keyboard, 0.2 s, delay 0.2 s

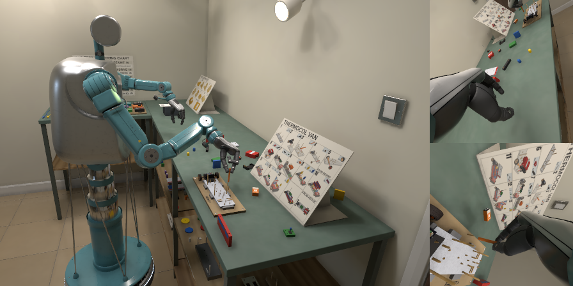R 79 499 1041, 0 67 -74, 100 0 0, 0, tips 15 38 125, 17 55 126, 6 43 68. L -204 489 1653, 0 100 0, -89 0 45, 24, tips 15 -19 124, 15 -74 126, 6 -44 74. Base. Camera 600, 1 35 94, 100 -4 0

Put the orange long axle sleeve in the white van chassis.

R> a3 r10 s7 i6 e5 l1
